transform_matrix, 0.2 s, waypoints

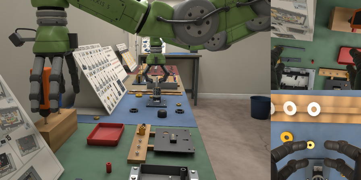R 496 -249 75, -1 0 -100, -86 -52 1, 28, tips 19 -22 131, 18 22 131, -18 22 131, -18 -22 131. L 345 435 178, 0 0 -100, 54 -84 0, 126, tips 18 74 147, 18 -74 147, -18 -74 147, -18 74 147. Base. Camera -80 744 306, 56 -80 -23, -82 -58 -1
right matrix: 0.518 -0.856 -0.008 0.496 -0.856 -0.518 0.000 -0.249 -0.004 0.007 -1.000 0.075; gripper: 0.028; thumb: 0.019 -0.022 0.131; index: 0.018 0.022 0.131; middle: -0.018 0.022 0.131; ring: -0.018 -0.022 0.131
left matrix: 0.839 0.543 -0.001 0.345 0.543 -0.839 0.000 0.435 -0.001 0.000 -1.000 0.178; gripper: 0.126; thumb: 0.018 0.074 0.147; index: 0.018 -0.074 0.147; middle: -0.018 -0.074 0.147; ring: -0.018 0.074 0.147
base: 0.000 0.000 0.000

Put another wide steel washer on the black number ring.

right matrix: 0.495 -0.869 0.003 0.520 -0.869 -0.495 -0.004 -0.288 0.005 0.000 -1.000 0.055; index: 0.018 0.021 0.131; middle: -0.018 0.021 0.131; ring: -0.018 -0.021 0.131
left matrix: 0.839 0.543 -0.001 0.344 0.543 -0.839 -0.001 0.435 -0.002 0.000 -1.000 0.178
